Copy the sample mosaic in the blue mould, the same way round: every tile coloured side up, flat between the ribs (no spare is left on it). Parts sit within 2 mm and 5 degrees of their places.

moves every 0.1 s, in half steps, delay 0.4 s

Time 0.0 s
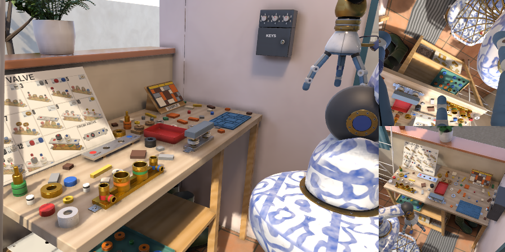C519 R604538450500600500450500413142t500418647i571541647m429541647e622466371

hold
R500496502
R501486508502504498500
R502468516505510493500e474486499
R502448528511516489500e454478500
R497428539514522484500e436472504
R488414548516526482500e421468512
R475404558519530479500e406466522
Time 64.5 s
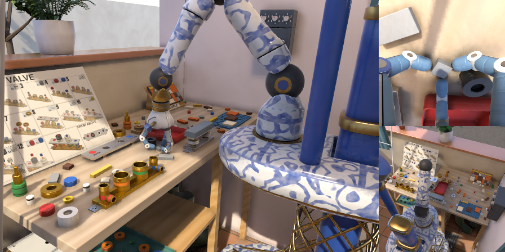C519 R476605483497600506436494577032t500476632i521512632m479512632e522474482

R500500500i491495500m509495500
Rt500504500i496498500m504497500
Rt500500501i501501499m499500499
Rt500500499i496498497m504498497
Rt500501498i494497496m506497496
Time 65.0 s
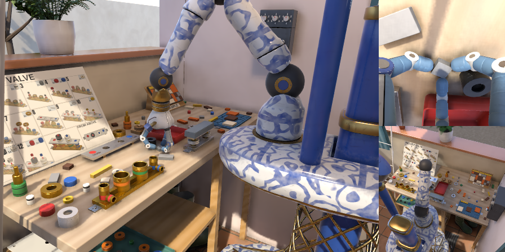C519 R476605483497600506436494577025t500480632i518510633m482511633e522474482

Rt500502498i494497497m506497497
hold
Ri494498498
hold
R500498500m506499498
R500484502
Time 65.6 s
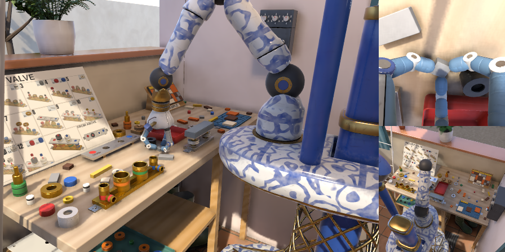C519 R476605483497600506436494577023t500481632i517509632m482509632e522474482

R502464502
R509440509502500500500i494498497m506498497
R518424518t500501499
R538422543500496498500
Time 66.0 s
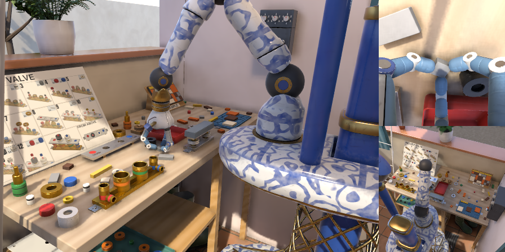C519 R476605483497600506436494577023t500481632i517509633m482509633e523474482

R559430565500494498500
R577454583500494498500
R587476591500492498500
R589492595499492496500
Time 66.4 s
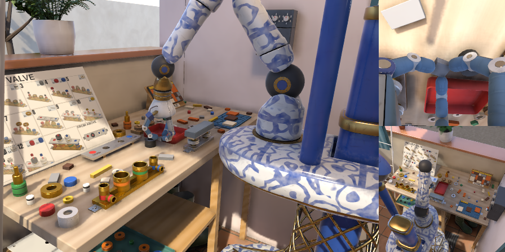C519 R478594485497600507436493576023t500481632i517509633m483509633e532468481

R589498595499492496500
R589500595497490496500
R589500597498490498500
R591500597500490498500t500501500i494498496e536502530
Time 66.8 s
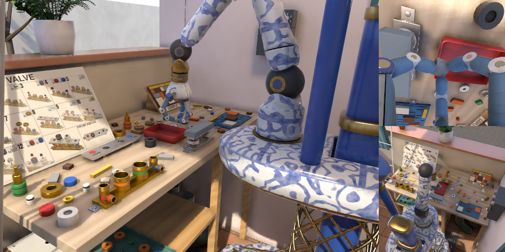C519 R493583501497600506432493573023t500481632i517509633m483509633e549461482

R591500597499490496500
R591500597497490496500
R589500597497490496500
R589500597499490496500
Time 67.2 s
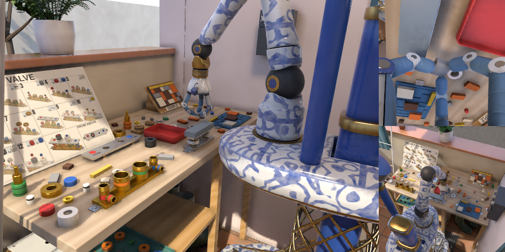C519 R511583521497600504427495568023t500481632i517509633m483509633e557459486

R590500599500490498500
R589500597498490498500
R590502599498492498500
R588510599500492498500
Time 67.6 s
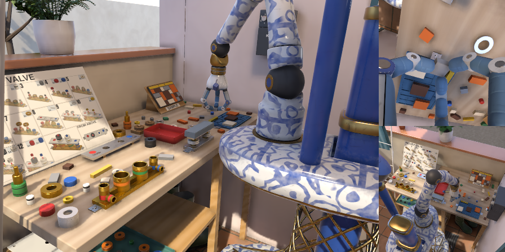C519 R531583542498600502422497562023t500480632i517509633m483509633e564461494

R585522596500492498500
R573544581500494498500
R559564563502496498500
R535568538e519546552
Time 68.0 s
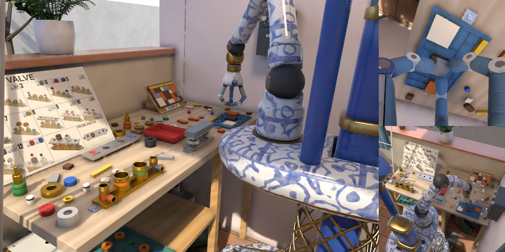C519 R550583562499600500418499557023t500480632i517509633m483509633e570465504

R512554517
R501532506
hold
hold
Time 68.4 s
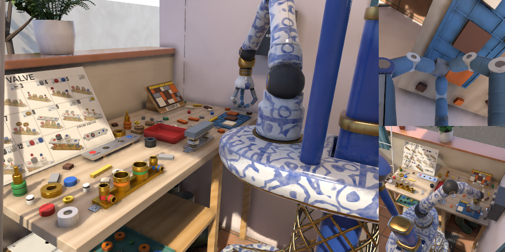C519 R567593580500600499415500552023t500480632i517509633m483509633e578477521

hold
R498508500
R498516502500498500500
R498518502
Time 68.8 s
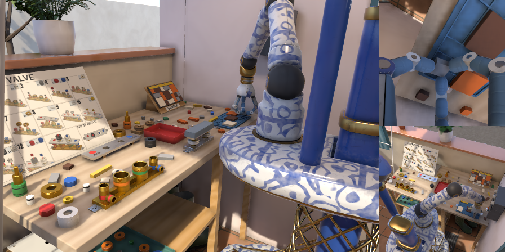C519 R567599582500600500415500552023t500480632i517509633m483509633e578479523

R500514500
R500506500
hold
hold
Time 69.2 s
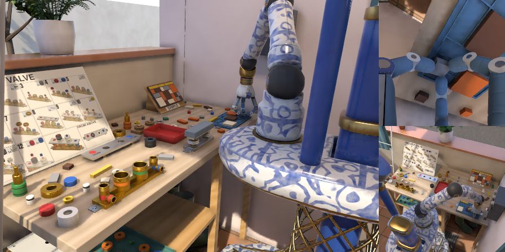C519 R567601582500600500415500552023t500480632i517509633m483509633e578480524

Rt500501500i497499499m503499499
Rt500501500i499500500m501500500
Rt500499500i501501500m499501500
Rt500498500i502501500m498501500
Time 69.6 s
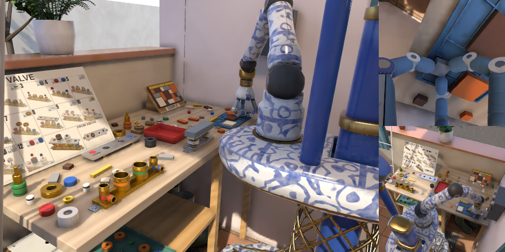C519 R567603582500600500414500552023t500480632i517509633m483509633e578481525

Rt500497500i503501500m497501500
Rt500496500i503502500m497502500
Rt500498500m497502500
hold
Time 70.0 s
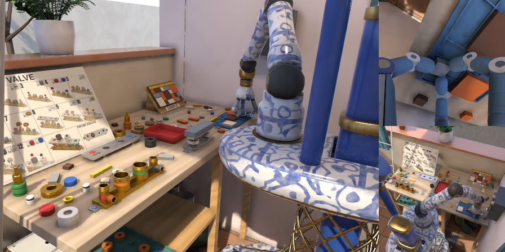C519 R567603582500600500414500552024t500480632i518509633m483509633e578481525

Rt500499500i501501500m499501500
hold
hold
hold
R497478496
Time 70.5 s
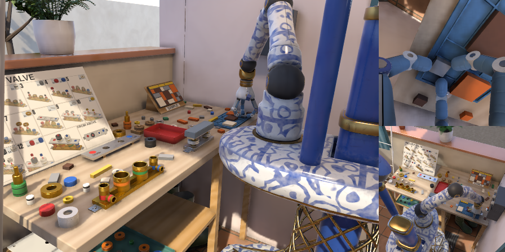C519 R567603582500600500414500552032t500476632i521512633m479512633e578481525

R492458485500502500500
R469456452500508500500
R447466418500512500500
R434480398498516500500
R431492390498520500500
R429498386498524500500
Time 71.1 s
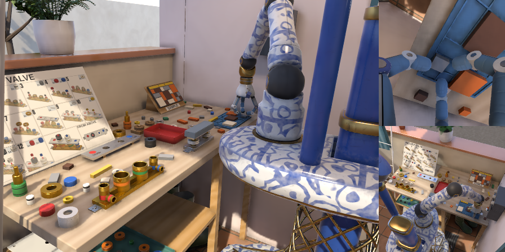C519 R567598581500600501415500552033t500476632i521512633m479512633e577478522

R429502388498522500500
R433508392498520500500
R441516405498516500500
R456524429498510500500
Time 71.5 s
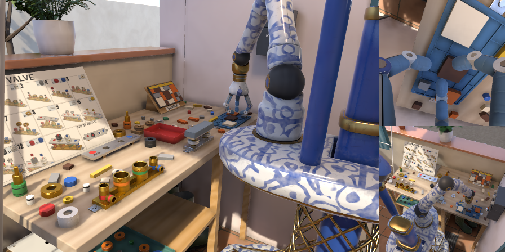C519 R554594561500600501421500562033t500476632i521512633m479512633e570469510

R472526459
R487520481498502502500
hold
hold
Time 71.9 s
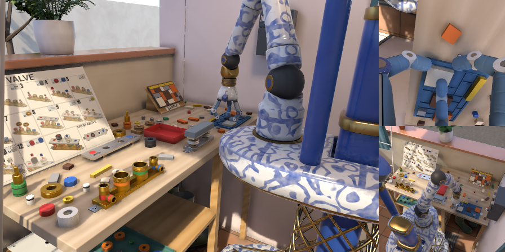C519 R540595539501600501431500572033t500475632i521512633m479512633e561464499

hold
R496514501500502500500
R492526503500504500500
R494528503
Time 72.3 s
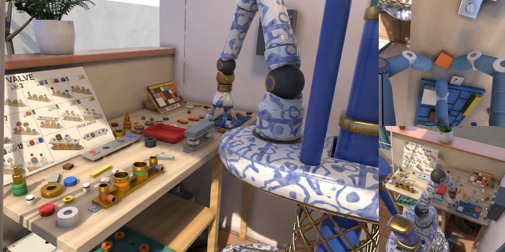C519 R536599533500600500433500574033t500475632i521512633m479512633e558465500

R498522500
R500512498
R500504500
hold
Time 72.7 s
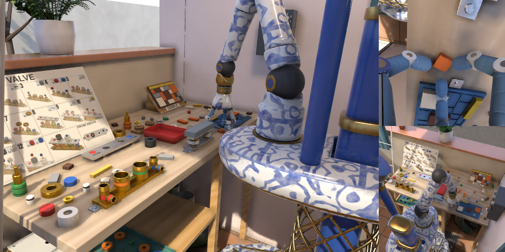C519 R535602533500600500434500575033t500475632i521512633m479512633e557466503

hold
Rt500503501i497499500m503499500
Rt500509501i495498500m505498500
Rt500505501
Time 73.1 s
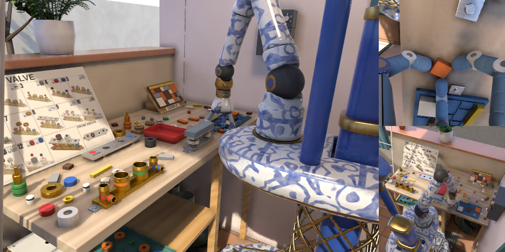C519 R535605534500600500434500575033t500475632i521512633m479512633e555468505

Rt500504500i495497500m505497500
Rt500499499i498499499m502499499
Rt500501498i496498497m504498497
Rt500502497i495497496m505497496
hold
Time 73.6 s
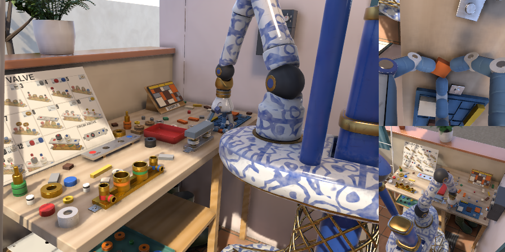C519 R535605534500600500434500575023t500481633i518510634m482510634e555468505

Rt500502499i495498497m504498497
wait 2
R500480500
R499462506500498500500
R494450533500490500500
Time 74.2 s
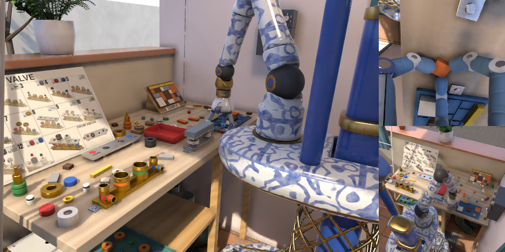C519 R535605534500600500434500575023t500481632i517509633m483509633e555468505

R490450564500478500500
R484470593500466500500
R482494607500460500500
R485520587500470498500e501540568
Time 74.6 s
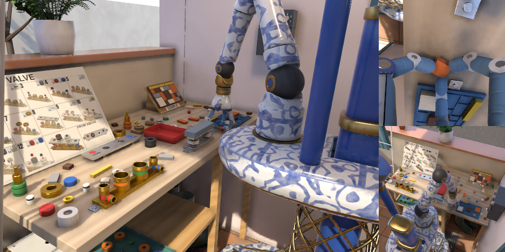C519 R535601534500600500434500575023t500481632i517509633m482509632e557466502

R491530552500484500500e499534553
R495522521
R499508506
hold
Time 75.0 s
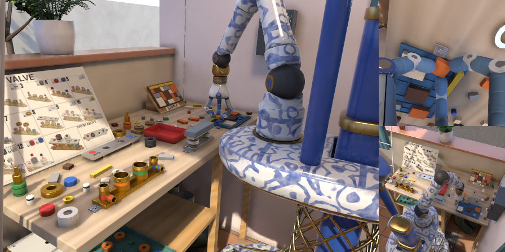C519 R532594551500600500419500558023t500481632i517509633m482509632e560468508

hold
R498508500
R496516499
R496516501500498500500
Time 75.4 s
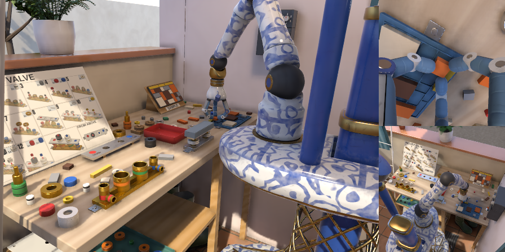C519 R531599558500600500415500552023t500481632i517509633m482509632e560473515

R498512500
hold
hold
hold
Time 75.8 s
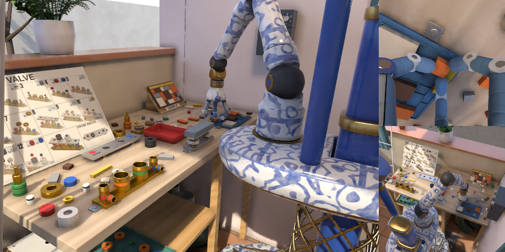C519 R530600558500600500415500553023t500481632i517509633m482509632e559474516

Rt500501500i497499499m502499499
Rt500499500i499500500m501500500
Ri501501500m499501500
Rt500498500i502501500m498501500
Rt500497500i503501500m497502500
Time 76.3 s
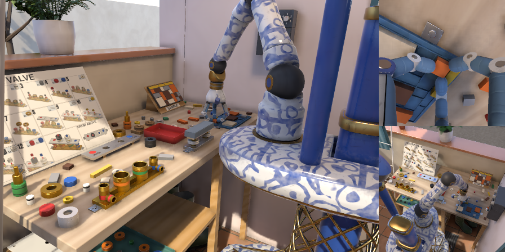C519 R530602558500600500415500552023t500481632i517509633m482509632e558475517

Rt500497500i503502500m497502500
Ri502501500
Rm498501501
Rm498501501
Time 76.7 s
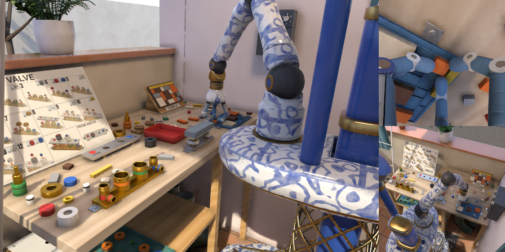C519 R530602558500600500415500552024t500480632i518510633m482510632e558475517

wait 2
R498484502t500499500i501501500m498501501
R491468505
R462466521500496500500m499500500
R433476541500490500500m501500500
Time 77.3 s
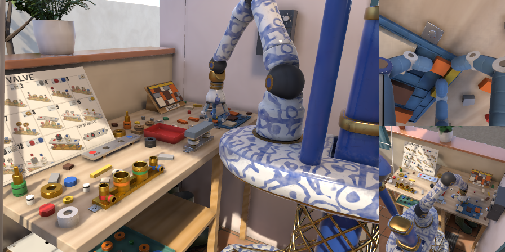C519 R530602558500600500415500552030t500477632i521511633m479511632e558475517

R418492549500488500500
R421504547500488500500t500499501
R444514534502492500500
R466520521502496500500
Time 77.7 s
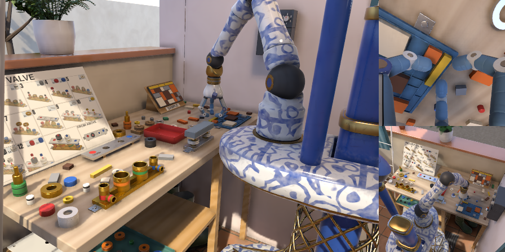C519 R525596561500600500413500550033t500476632i521512633m478512633e558474515

R485514508
hold
hold
hold
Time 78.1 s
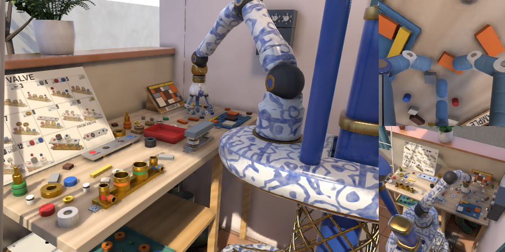C519 R511598570500600500410501544033t500475633i521512633m479512633e551481521

R498514502
R498526502500502500500
R498528502
R500522500
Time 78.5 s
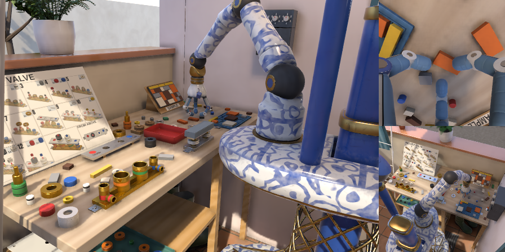C519 R510599570500600500410500543033t500475633i521512633m479512633e549483522

R500512500
hold
R500500500
hold
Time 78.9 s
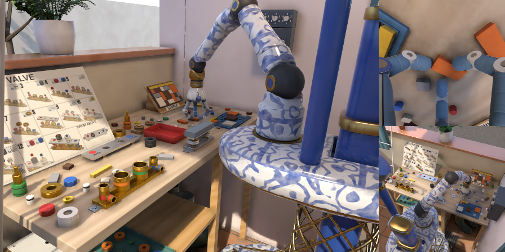C519 R509604571500600500410500544033t500475633i521512633m479512633e548485524

Rt500503500i497499500m502499500
Rt500509500i492496500m507496500
Rt500501499i498499499m501499499
Rt500502498i496498497m504498498
Rt500501498i496498497m505498497
Rm505498498
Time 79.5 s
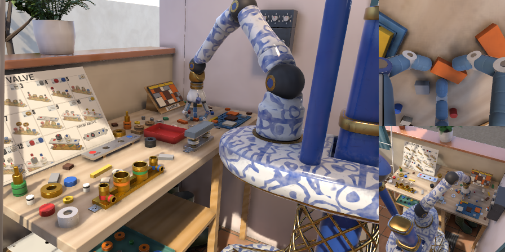C519 R509605571500600500410500544031t500477633i520512633m480512633e547486525

hold
hold
hold
hold
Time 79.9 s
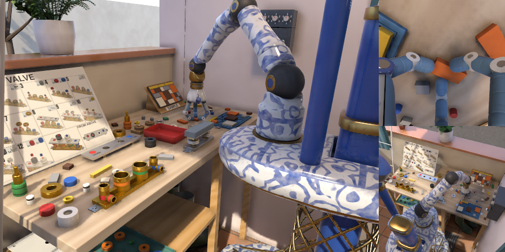C519 R509605571500600500410500544024t500480631i518509632m482510632e547486525

R502482500
R508462499
R531448492500504500500
R561448486500506500500
R596462479500508500500
R620480474498510500500
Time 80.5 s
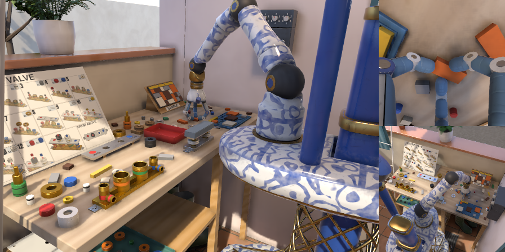C519 R509604571500600500410500544024t500481631i518509632m482510632e548485524

R626498473498510500500
R618510474498510500500
R584522481
R551528489498504498500i495499497
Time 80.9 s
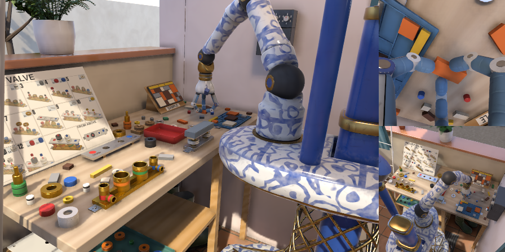C519 R522594568500600501412500548024t500481631i518509632m482510632e556476518

R524522495
hold
hold
hold
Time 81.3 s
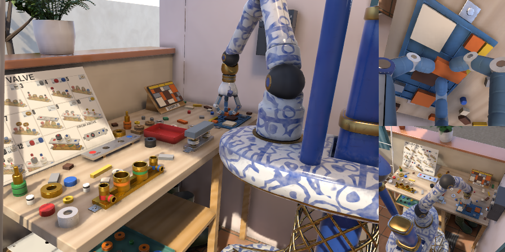C519 R545595563499600500415499553024t500481631i518509632m482509632e567471513

R500508502500496500500
R500516502500494500500
R500518500
R500512500
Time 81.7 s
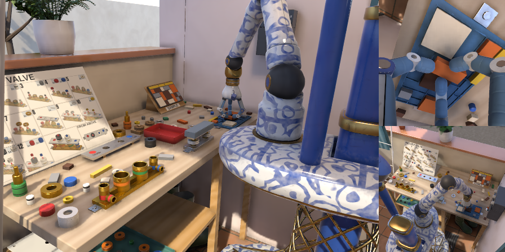C519 R548598563500600500416500554024t500481632i518509632m482509632e568472515

R500506500502500500500
hold
hold
R502500500
